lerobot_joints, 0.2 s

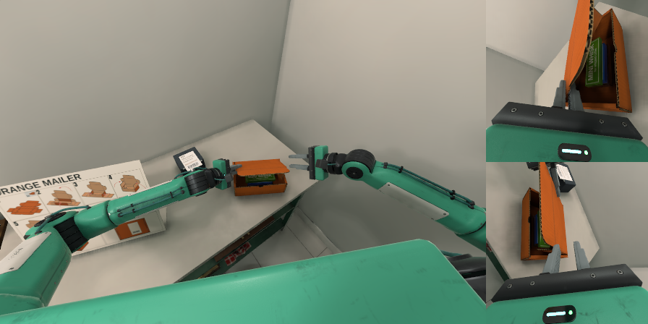R joints 1 69 -14 130 68 -35 -67, 509 -265 207, 62 59 -52, 63 1 77, 26. L joints 50 32 -78 110 18 -31 -23, 571 -62 129, 53 -75 -40, -57 4 -82, 6. Torso joints 743. Base. Head -9 49. Camera 130 -14 672, 65 -10 -75, -15 -99 0
{"right_j1.pos": 1.1, "right_j2.pos": 69.1, "right_j3.pos": -14.1, "right_j4.pos": 130.5, "right_j5.pos": 67.6, "right_j6.pos": -35.3, "right_j7.pos": -66.7, "right_grip.pos": 24, "left_j1.pos": 49.7, "left_j2.pos": 32.0, "left_j3.pos": -78.5, "left_j4.pos": 109.6, "left_j5.pos": 17.9, "left_j6.pos": -30.7, "left_j7.pos": -23.3, "left_grip.pos": 6, "t1.pos": 743.4, "forward.pos": 0.0, "left.pos": 0.0, "turn_left.pos": 0.0, "pan.pos": -8.7, "tilt.pos": 48.6}

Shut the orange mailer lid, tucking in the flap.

{"right_j1.pos": 17.0, "right_j2.pos": 59.8, "right_j3.pos": -21.5, "right_j4.pos": 135.2, "right_j5.pos": 54.8, "right_j6.pos": -60.0, "right_j7.pos": -49.3, "right_grip.pos": 24, "left_j1.pos": 49.6, "left_j2.pos": 32.1, "left_j3.pos": -78.4, "left_j4.pos": 109.5, "left_j5.pos": 17.9, "left_j6.pos": -30.5, "left_j7.pos": -23.2, "left_grip.pos": 6, "t1.pos": 743.5, "forward.pos": 0.0, "left.pos": 0.0, "turn_left.pos": 0.0, "pan.pos": -8.7, "tilt.pos": 48.6}
